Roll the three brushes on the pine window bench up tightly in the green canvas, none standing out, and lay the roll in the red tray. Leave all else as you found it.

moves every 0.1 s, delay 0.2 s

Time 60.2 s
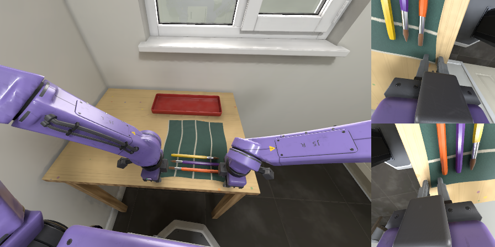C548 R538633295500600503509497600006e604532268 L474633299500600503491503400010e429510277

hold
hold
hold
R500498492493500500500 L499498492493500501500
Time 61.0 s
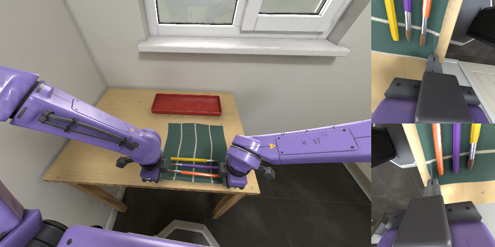C549 R538630291499600494509506599002e605532267 L474630296500600492491492401002e423512278

R503486526505500499500 L502485526506500500500
R504490535505500499500 L503489536506500500500
R503495538504500499500 L503494539505500500500e502504510
R503502538 L503501539e503508517
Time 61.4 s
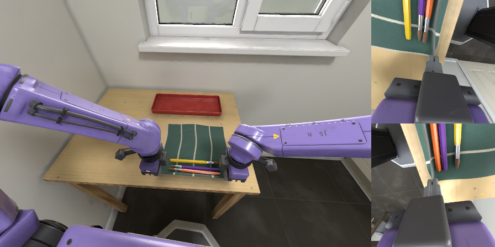C548 R539625299500600498509502600002e605531266 L474625303500600497491497400002e421512277

R503508536 L503507537
R503512531 L503512533501500500500
R503512526 L503513528
R502508517 L501509517
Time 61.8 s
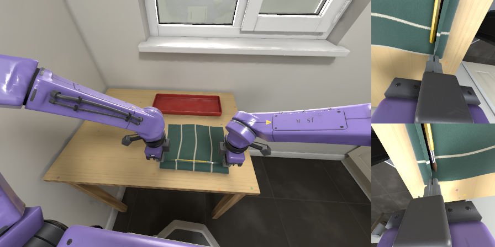C548 R540627311500600499509501600002e602533271 L476627316500600499491499400002e423516284

R501504508501500500514 L500504508501500500514
hold
hold
hold
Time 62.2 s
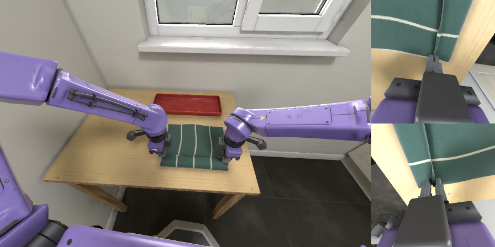C549 R540629315500600500509500600016e601535273 L476629321500600500491500400016e424517287

hold
hold
R499490503 L501491502
R499482508500500500508 L502482507500500500508
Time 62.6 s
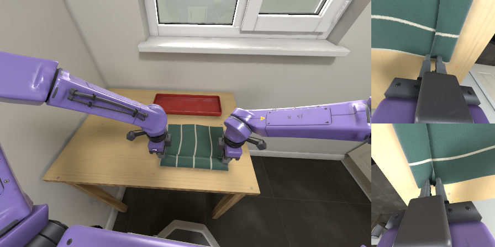C549 R540629315500600500509500600016e601535273 L476629321500600500491500400016e424517287

R498480520 L506480520
R496486533 L511486533499500500500
R495493545499500501500 L515493545
R494498553498500501500 L518499551498500500500
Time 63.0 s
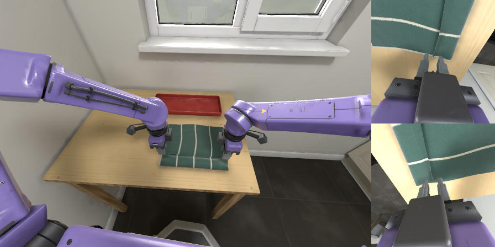C548 R540623324500600500509500600024e599534275 L479623329500600500491500400024e424518288

R494500556 L519501554
R493501556499500500500 L519501554499500500500e521527530
R493501555 L518500553
R493501552500500500500 L518501550
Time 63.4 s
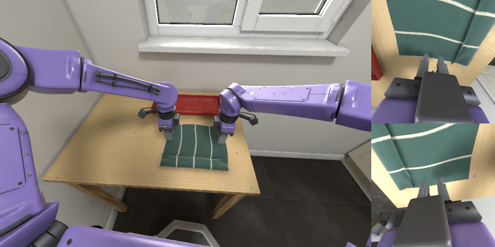C549 R538623340500600497509503600024e590538283 L484623345499600497491497400024e432525297

R494501544 L515501542500500500500
R496501533500500500500 L512501532
R498500519 L507500518500500499500
hold
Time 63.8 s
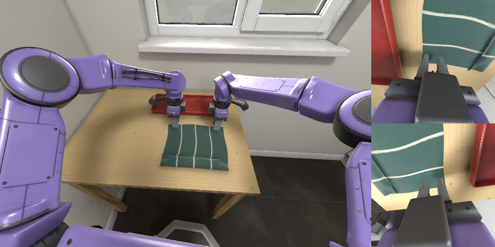C549 R536624356500600496509504599024e580545290 L490624360499600496491496400024e439535304

hold
L500499500
hold
hold
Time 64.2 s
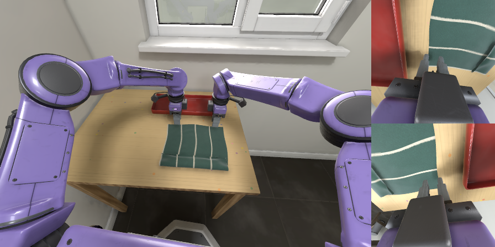C548 R535624359500600496509504600024e578546292 L491624362500600496491496400024e440536306

hold
R500507503 L500507502
R500514505 L500514504
R501519506 L500519504
R501519505 L500518503
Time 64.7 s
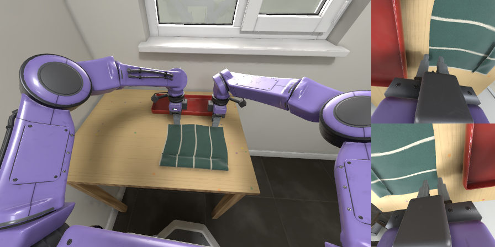C548 R535625360500600497509503600024e578548293 L491625363500600496491496400024e441537306

R501516503 L500516501
R500514500 L501514500
R500511500 L501511500
R500508500 L500508500
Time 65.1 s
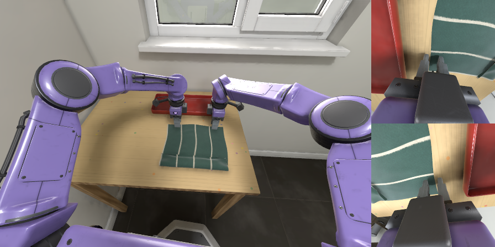C548 R536632361500600496509504600024e577551294 L491632364500600496491496400024e442540308

R500504500
hold
hold
hold
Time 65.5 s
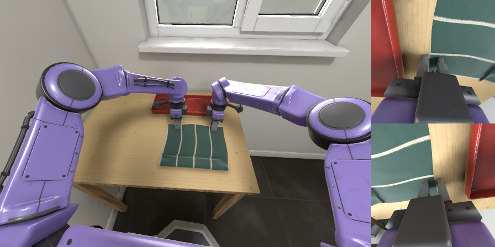C548 R536633361500600497509503600024e577552294 L491633364500600497491497400024e442541309

R500503500499500500476 L500502500500500500476
hold
hold
hold
hold
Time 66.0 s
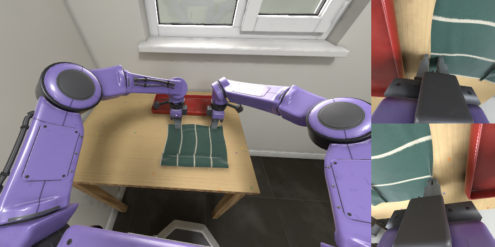C548 R536633361500600496509504599002e577552295 L491633364500600497491497400002e442541309

hold
hold
hold
R500493496 L499491497
R499482491 L499480493
